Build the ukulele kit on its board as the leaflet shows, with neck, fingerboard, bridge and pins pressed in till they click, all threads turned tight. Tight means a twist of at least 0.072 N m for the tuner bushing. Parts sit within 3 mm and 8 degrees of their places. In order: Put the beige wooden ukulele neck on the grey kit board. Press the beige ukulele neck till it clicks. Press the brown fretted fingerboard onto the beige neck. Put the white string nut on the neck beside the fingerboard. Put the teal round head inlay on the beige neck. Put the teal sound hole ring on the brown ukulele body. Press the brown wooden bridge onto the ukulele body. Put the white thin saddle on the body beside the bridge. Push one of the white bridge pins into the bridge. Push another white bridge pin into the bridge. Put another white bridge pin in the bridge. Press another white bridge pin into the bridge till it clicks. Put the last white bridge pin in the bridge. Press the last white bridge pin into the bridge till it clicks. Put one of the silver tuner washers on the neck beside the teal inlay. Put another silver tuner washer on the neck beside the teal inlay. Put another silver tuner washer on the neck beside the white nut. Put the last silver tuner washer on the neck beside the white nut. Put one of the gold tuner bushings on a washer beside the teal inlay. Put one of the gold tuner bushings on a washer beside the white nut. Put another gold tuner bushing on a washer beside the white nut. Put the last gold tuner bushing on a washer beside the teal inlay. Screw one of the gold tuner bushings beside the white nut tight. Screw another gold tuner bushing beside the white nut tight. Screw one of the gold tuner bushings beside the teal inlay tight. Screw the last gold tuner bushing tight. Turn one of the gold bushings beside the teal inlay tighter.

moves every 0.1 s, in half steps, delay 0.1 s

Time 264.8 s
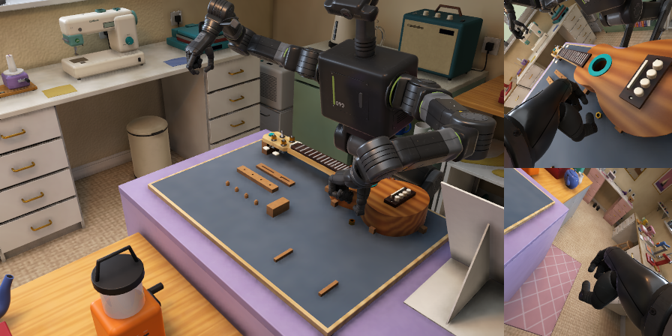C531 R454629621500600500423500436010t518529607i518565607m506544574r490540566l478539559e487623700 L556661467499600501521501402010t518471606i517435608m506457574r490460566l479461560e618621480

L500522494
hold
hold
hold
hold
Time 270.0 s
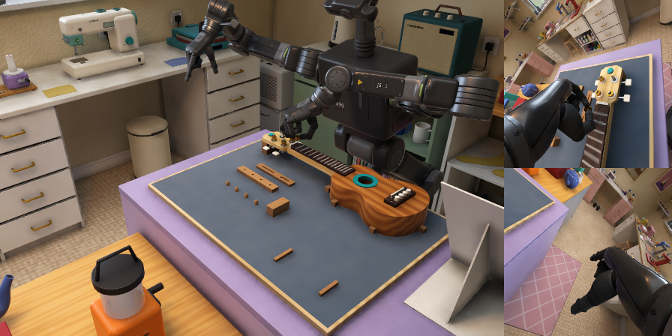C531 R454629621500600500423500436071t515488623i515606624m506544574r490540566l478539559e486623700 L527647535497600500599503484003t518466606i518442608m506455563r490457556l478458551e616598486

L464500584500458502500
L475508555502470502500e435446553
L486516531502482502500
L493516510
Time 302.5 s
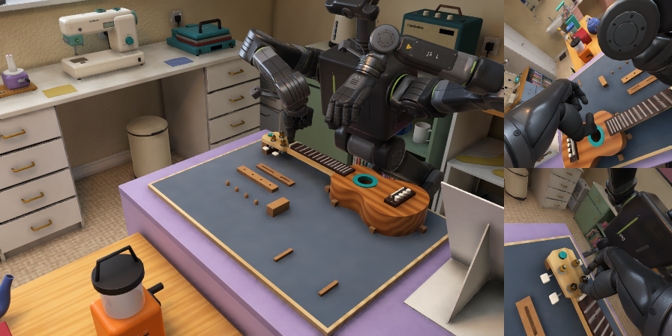C531 R526652547501600504526496596008t516530624i516563625m507543571r490540565l479540558e500600590 L552623500499600500577500564010t517471606i517435608m506457574r490460566l479461559e641596490

Rt499502499
Rm500501501
R496506496e504486504
Rt499504500i500495500m500500502r500500501l500500501
hold
Rt500503501i500495500
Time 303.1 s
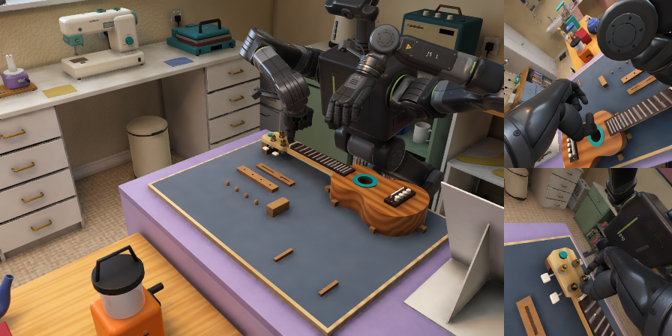C531 R526652547501600505526495596005t515532624i516561626m507543573r490540565l479539559e500599590 L552623500499600500577500564010t517471606i517435608m506457574r490460566l479461559e641596490

Rt500504500i500496500
Rt500505500i500499500
Rt500507499
hold
Rt500508498i501491498
Rt502520492i504478491m500500498r500500498l500500498
Rt504532485i507467483m500500497r500500497
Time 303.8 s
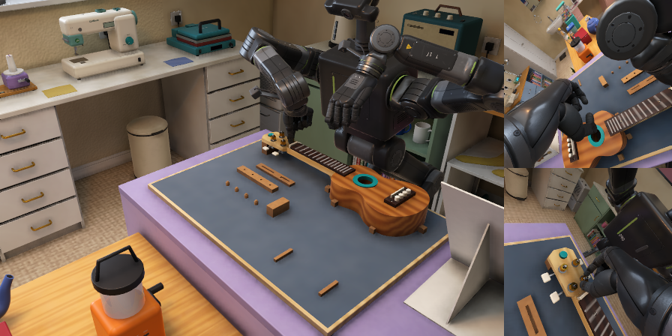C531 R526652547501600504526496596001t515535625i516558626m507543573r490540565l479539558e500599590 L552623500499600500577500564010t517471606i517435608m506457574r490460566l479461559e641596490

Rt504535482i507465480m500500497l501500497
Ri507466481m500500497r500500497
R498506498502512498500m500500497r500500497l501501498
R498506498502536498500t505534483m500500497l501501498e479502519
R496506498500554498500m500500497r500500497l500500498
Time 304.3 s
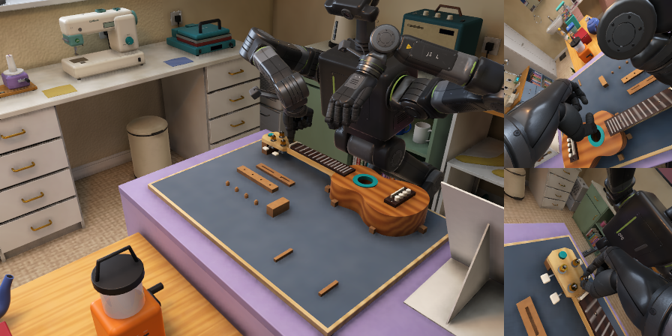C531 R526652547501600505535495593000t514536624i516557626m507543569r490540561l479540555e499600590 L552623500499600500577500564010t517471606i517435608m506457574r490460566l479461559e641596490

R496506498500558500500m500500497l500500498
R498506498500546500500
R498504498500526498500t509534483m500500497r500501497l500501498
hold
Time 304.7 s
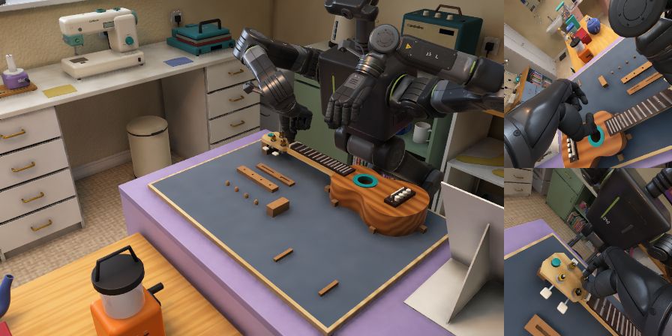C531 R526652547503600504561495579000t510536624i517557626m507544566r490540559l479540553e495600594 L551623500499600500577500564010t517471606i517435608m506457574r490460566l479461559e641596490

hold
R500506496500532500500t511534483m500501498r499501499l500501499
R500506496500564500500
R498506496500584500500t512534483m500501499r500501499l500501499
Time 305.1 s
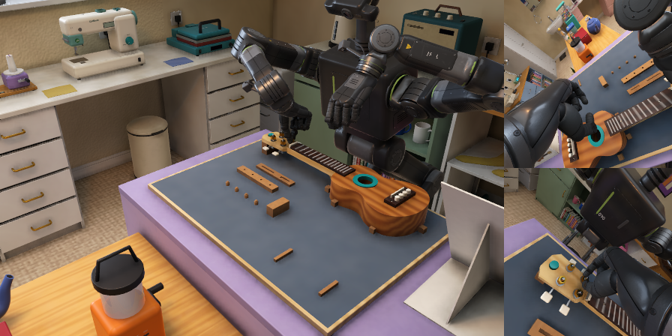C531 R526652547503600503576495565000t511536624i517557626m507544563r490542557l478542551e491600598 L552622500499600500577500564010t517471606i517435608m506457574r490460566l479461559e641596490

R498504496500582498500
R498504496500574498500
R498504496500562498500t514534483r500501500e477470561
R498504496500548500500
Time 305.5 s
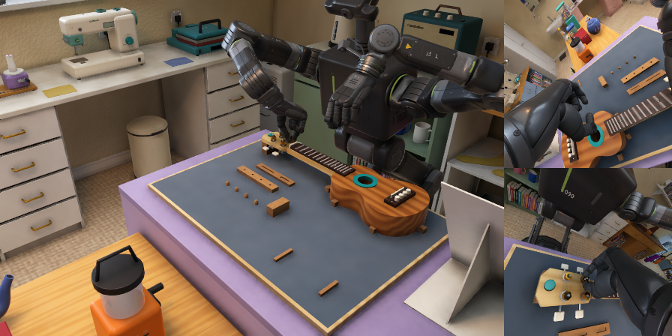C531 R526652547505600501597495522000t509536623i517556626m507545563r490542556l478542551e485597609 L552623501499600500577500564010t517471606i517435608m506457574r490460566l479461559e641596490

R498504494500534500500t516534483i506468482
R498504494498518500500
R498504494498508500500
Rt518535482
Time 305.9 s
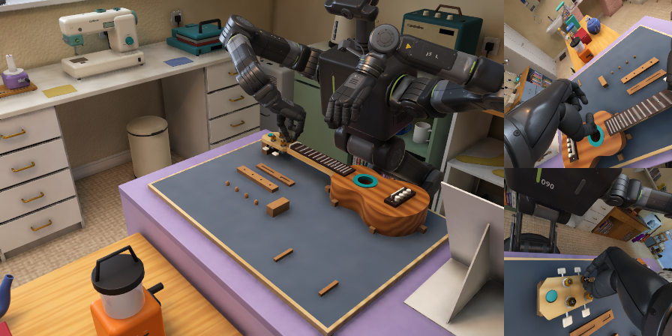C531 R526652547505600500600495507000t509536624i517556625m507545563r490543556l478542551e484595613 L552622501499600500577500564010t517471606i517435608m506457574r490460566l479461559e641596490

hold
hold
R498506496500508500500
R498506496500516500500
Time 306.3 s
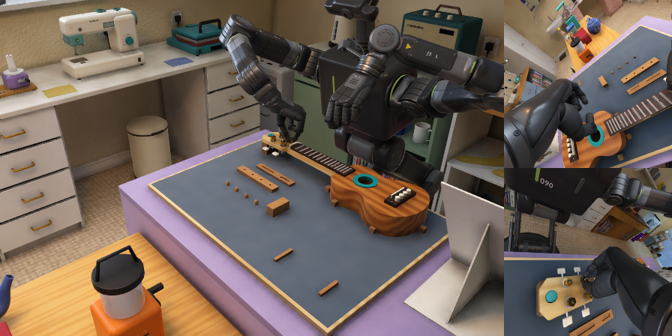C531 R526652547505600500600495507000t510536624i517556625m507545563r490543556l478542551e484595613 L552623500499600500577500564010t517471606i517435608m506457574r490460566l479461559e641596490

R496506496500518500500t518536482
R496506496500514500500
hold
Rt519536481i506469483
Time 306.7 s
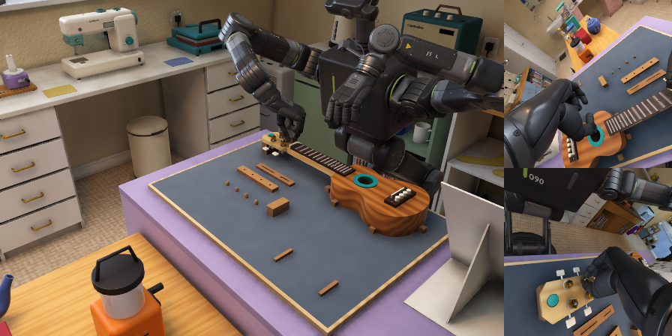C531 R526652547505600500600495497000t510536624i517556625m507545563r490543556l478542551e483594616 L552622501499600500577500564010t517471606i517435608m506457574r490460566l479461559e641596490

hold
hold
R496504498t510519493i502483493
Rt499500500i500499500
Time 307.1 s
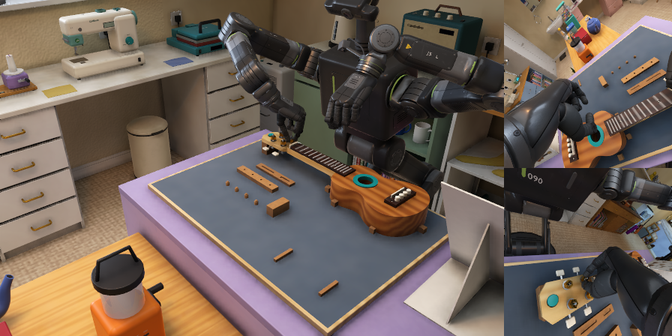C531 R526652547505600499600495497001t512535624i516557626m507545563r490543556l478542551e483594616 L552623500499600500577500564010t517471606i517435608m506457574r490460566l479461559e641596490

R496500498t499499500i500501500
R498496496500498500500i501500500
R498488496500484504500i500500499
R500480496501464510500t501499499i500500499
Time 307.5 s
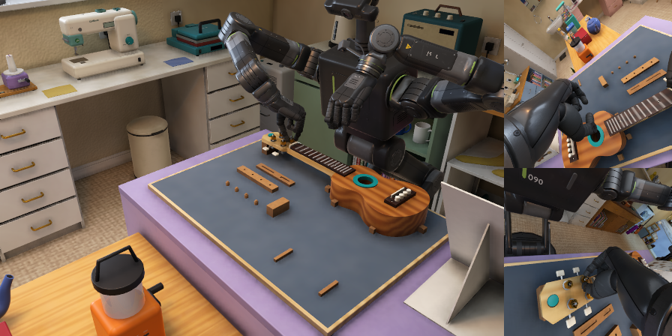C531 R526651547504600500600496500003t510533624i517559626m507545563r490543556l478542551e484593615 L551623500499600500577500564010t517471606i517435608m506457574r490460566l479461559e641596490

R500476498501438510500t502493499i499507499m500500502r500499502l500499501
R500478498500418504500t503494500i499507500m500497504r500497503l500500503
R496486496500400500500t503496501m500499507r500498506l500499503
R496492496500386500500m500500504l501498506e550506429
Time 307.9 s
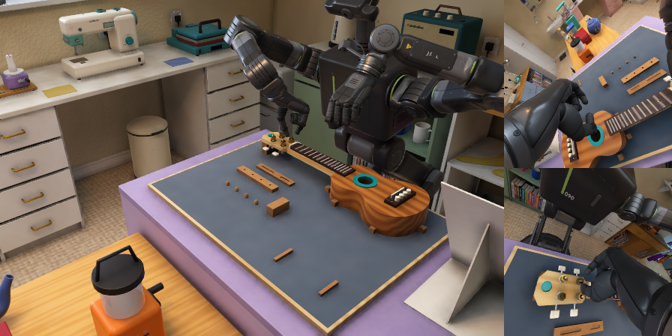C531 R526646547500600499587500549011t513528624i516565625m507543567r490540559l478541553e490595604 L552623500499600500577500564010t517471606i517435608m506457574r490460566l479461559e641596490

R496498496500380502500t502501500m500500503r500500503e554504431
R496500496502378502500t501501500m500500502r500500502l500500503e559488447
R494502494502380502500r500500502l500500502e576450462
R492502492502382502500m499500502r500500502e583424484
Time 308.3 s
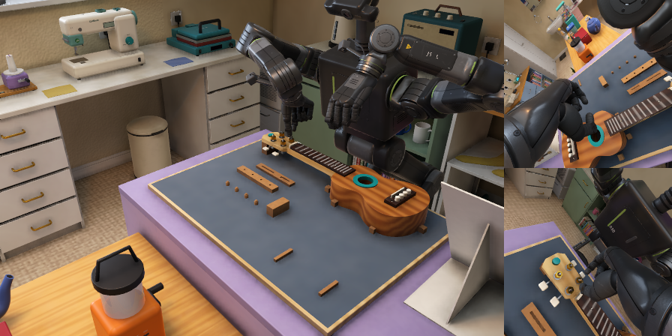C531 R526645546500600499525501597010t514529624i516565625m507543570r490540563l478540558e501594592 L552623500499600500577500564010t517471606i517435608m506457574r490460566l479461559e641596490

R490502493500382502500m499500502r500500502e566432495
R488504493502380500500m500500502r500500502e533456510
R485502491502378500500m500500502e501478516
R483502491502378500500e475494523
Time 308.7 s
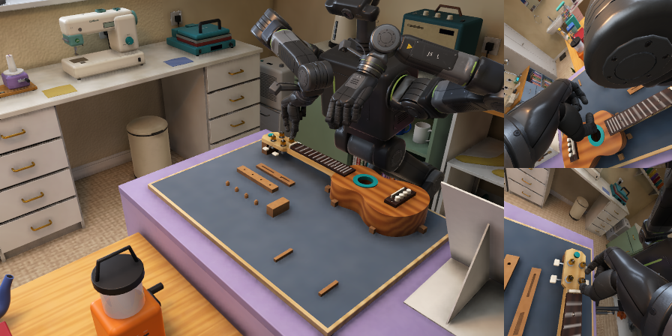C531 R524645545500600500448500585010t514529624i516565625m506543573r490540566l478540559e509586591 L552623500499600500577500564010t517471606i517435608m506457574r490460566l479461559e641596490

R485502489500378500500m500501502e462496534
R485502489498378500500e467476550
R487502489498378500500e477452567
R487500491500380500500e470456576
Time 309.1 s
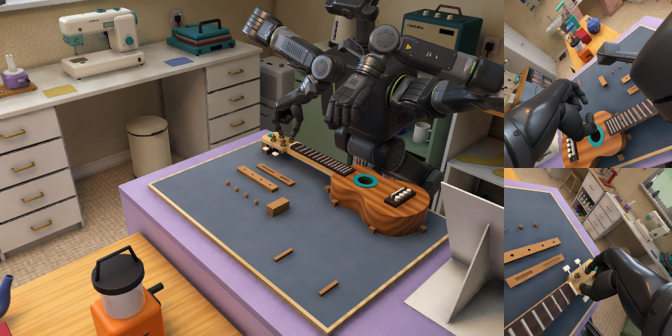C531 R522645543500600500402500520010t514529624i516565625m506544574r490540566l478540559e502583600 L552623500499600500577500564010t517471606i517435608m506457574r490460566l479461559e641596490

R488502493502380500500e446488579
R488502493500378500500e424520582
R488504493500380498500
R488502493500382498500
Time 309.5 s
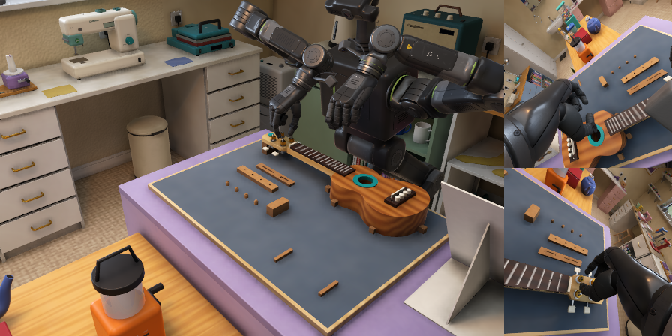C531 R520645541500600500419500442010t514529624i516565625m506544574r490540566l478540559e488586615 L552623500499600500577500564010t517471606i517435608m506457574r490460566l479461559e641596490

R490502495500392498500
R494502496498408498500
R496504496498430498500
R496504496500452498500
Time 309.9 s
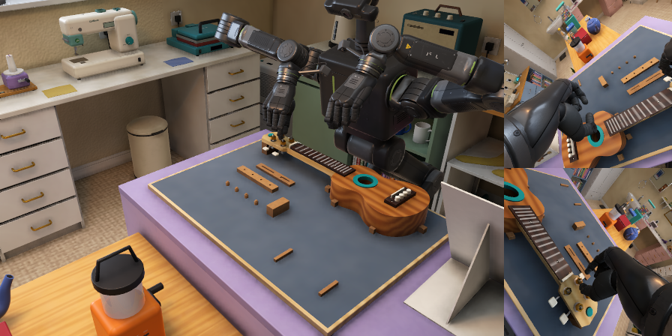C531 R519645541499600500470500405010t514529624i516565625m506544574r490540566l478540559e477597627 L552623500499600500577500564010t517471606i517435608m506457574r490460566l479461559e641596490

R496502496500474500500
hold
R498502498500498498500
hold
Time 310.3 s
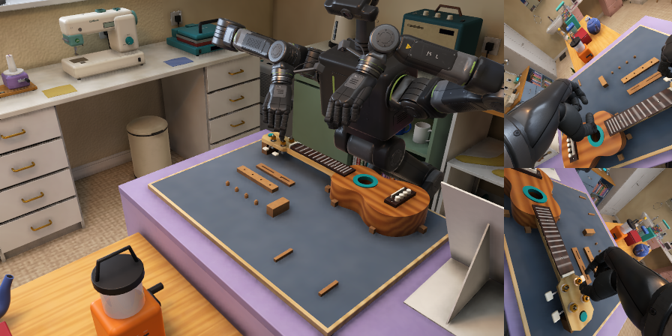C531 R519645540499600500481499402010t514529624i516565625m506544574r490540566l478540559e476599628 L552623500499600500577500564010t517471606i517435608m506457574r490460566l479461559e641596490

hold
R498516500
R500528502e502494504
R500534502
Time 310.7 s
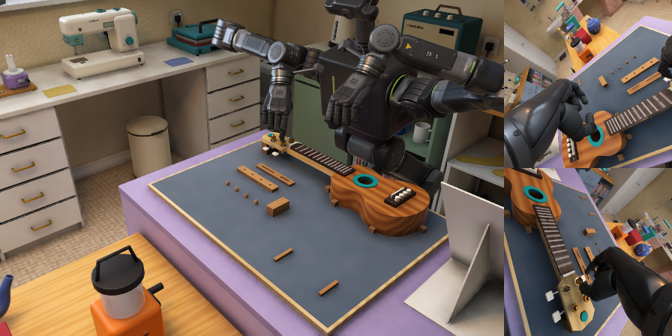C531 R519648541500600500481500402010t514529624i516565625m506544574r490540566l478540559e476600628 L552623500499600500577500564010t517471606i517435608m506457574r490460566l479461559e641596490

R500526502t501502500i500498500
R500516500500498500500t501505500i500496500
R498508500500496500500
R498504498500498500500t500504500i500496500
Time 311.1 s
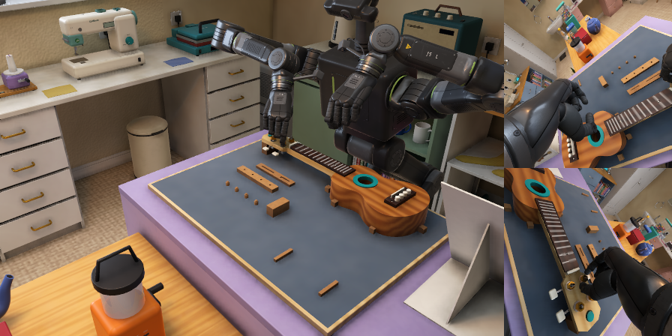C531 R519651541500600500482500402005t515533624i516562625m506544574r490540566l478540559e475601628 L552622500499600500577500564010t517471606i517435608m506457574r490460566l479461559e641596490

R498502498500502500500t500504500i500496500
Ri500496500
Rt500501499i500498499
Rt500507498i501493498m500500498r500500499
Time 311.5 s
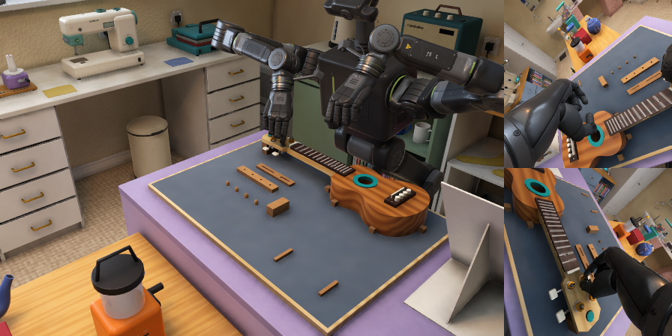C531 R519651541500600500482499402003t515534624i516560625m506544574r490540566l478540559e475601628 L552623500499600500577500564010t517471606i517435608m506457574r490460566l479461559e641596490

Rt501512496i502488496m500500497r500500497l500500497
Rt501514495i502487495l501500497
R498500498500510500500t501514495i502486495m500500497r500500497
R498500498500530500500m500500497r500500497l501501498
R498500498502554500500m500500497l500500498
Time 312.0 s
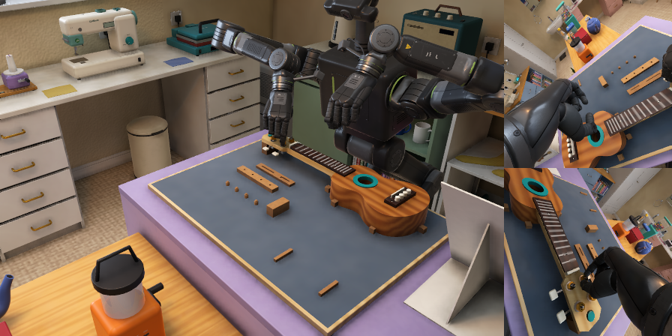C531 R519651541500600500474500404001t515536624i516559625m507544570r490540562l479540556e476600627 L552623500499600500577500564010t517471606i517435608m506457574r490460566l479461559e641596490

R498500498500576500500m500500497r500500497l500500498
R498500498500596500500m500500497r500500497l500500498
R496500498500614500500e570440418
R496500498500626500500t502514496m500500497r499501498l500501498
